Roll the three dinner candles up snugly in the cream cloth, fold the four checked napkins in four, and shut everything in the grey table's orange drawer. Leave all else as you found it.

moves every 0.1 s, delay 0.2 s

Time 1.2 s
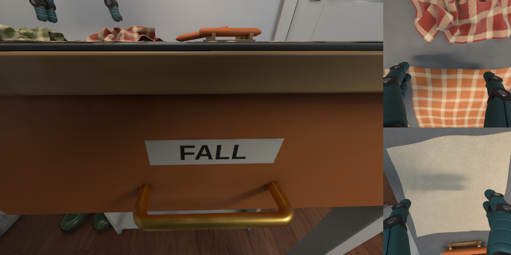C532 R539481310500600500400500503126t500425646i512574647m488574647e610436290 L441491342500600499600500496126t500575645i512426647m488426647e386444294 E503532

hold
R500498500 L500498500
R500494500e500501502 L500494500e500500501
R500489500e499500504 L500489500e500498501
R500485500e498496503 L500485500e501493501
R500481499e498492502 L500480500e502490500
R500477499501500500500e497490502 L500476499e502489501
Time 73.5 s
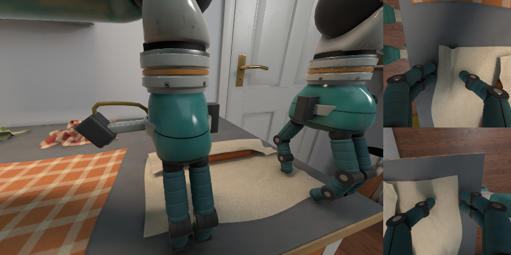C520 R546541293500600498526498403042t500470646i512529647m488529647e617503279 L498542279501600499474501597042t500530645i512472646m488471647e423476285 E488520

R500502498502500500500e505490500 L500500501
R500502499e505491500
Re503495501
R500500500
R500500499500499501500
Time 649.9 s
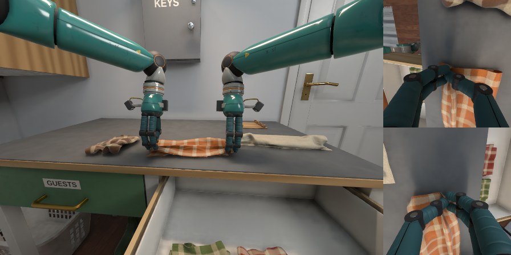C515 R527541343498597476491476403000t500495646i512505647m488505648e572475296 L471540343498597476509524597000t500504642i512497643m488494644e420467305 E505515

hold
R499503502503500500500 L501503502503500500500
R499506504506500500500 L501507505506500499500
R500507504508500499500 L500507503508500499500
R500505500508500499500t500525484i500480489 L499505500509500500500t500485491
R500503494507500499500t500518490i500487493m500485492 L499503494508500500500t500491495i500506497m500509496
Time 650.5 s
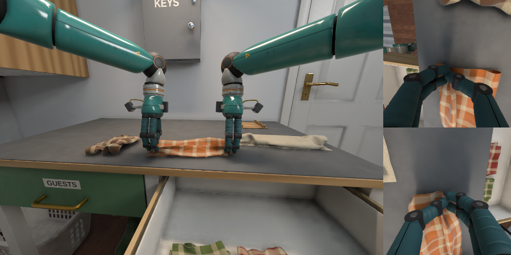C515 R526542343498598480491480402000t500495646i512505647m488505648e573475295 L471542344498598480509520598000t500504642i512497643m488494644e420468305 E505515

R499502490505500500500t500507496i500495497m500494496 L499502490505500499500t500502501i500496501m500499500
R499501491504500500500t500490499i500510499m500510499 L499502491504500499500t500513503i500487503m500490502
R500501494503500500500t500496500i500503500m500503499 L500501495503500499500t500512504i500488503m500491502
R500501496503500500500t500487500i500511500m500511500 L500500497503500500500t500516503i500487502m500488502
R500500497t500491501i500505500m500505500 L500500498t500513503i500494501m500494501
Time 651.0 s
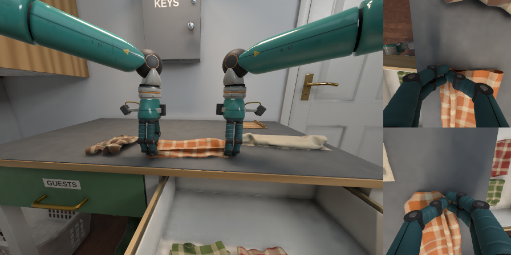C515 R526543341499600492491492401000t500493645i512507646m488507647e581474294 L470544342499600493509507599000t500507643i512493644m488491645e413466303 E505515

R500501498501500499500t500483500i500511500m500511500 L500501497501500500500t500516502i500493501m500493501
R499501498501500499500t500490500i500504500m500504500 L499501498501500500500t500513501i500496500m500496500
R499501497501500500500t500485500i500509500m500509500 L499502498501500500500t500514501i500494500m500495500
R500501497501500500500t500488500i500506500 L499502498501500500500t500511501m500496500
R500500498t500488500i500507500m500507500 L500502497t500511500i500495500m500495500
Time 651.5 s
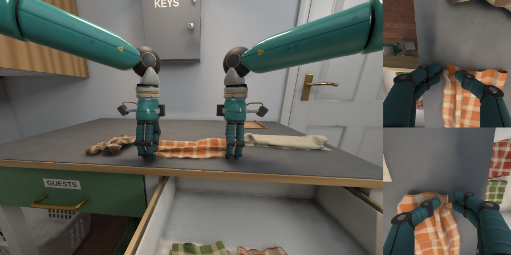C515 R526543339500600496491496401024t500478644i512519646m488519646e583473293 L470543340500600496509504599028t500525645i512479647m488479647e411465302 E505515

R500500498 L500501498t500508500
R500497499t500496501 L500497499t500505500
R500492500t500504501 L500493500t500502501
R499485500t500507501 L500487500t500496501
R500482500t500507500 L500482500t500492500
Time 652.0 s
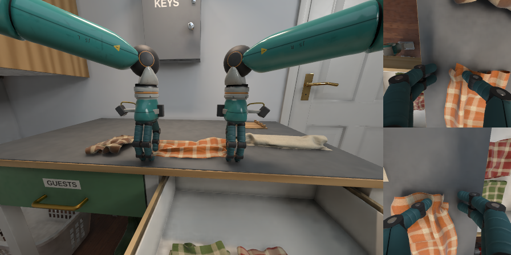C515 R526543338500600497491497400045t500464644i512526646m488526646e584473293 L470543339500600498509502600045t500536645i512474647m488474647e409464302 E505515

R500479500t500504500 L500478500
R500480500 L500479500
R500487500 L500487500t500498500
R500496500 L500496500
R500500500 Lt500499500
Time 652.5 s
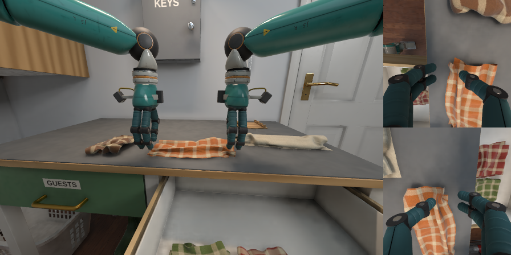C515 R526533338500600497491497400038t500471645i512527646m488527646e585468292 L470533339500600497509503600039t500530646i512473647m488473647e409460301 E505515

hold
R500500501t500496500i500505500m500505500 L500500501t500503500i500496500m500496500
R499501505 L502501505t500511500i500488500m500488500
R499502510 L505502510
R499504514 L507504515
R498504516500501500500 L507504518
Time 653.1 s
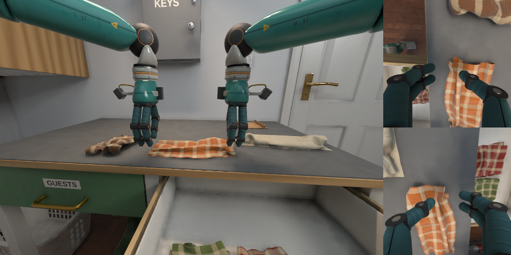C515 R526532339500600497491497400044t500469645i512530646m488530646e584468293 L471532340500600497509503600046t500532646i512469647m488469647e409460301 E505515

R498504517 L508504518
R498505516 L507504516
R499506512501500500500 L505506513
R499506508 L503507509
R499509504 L502509504
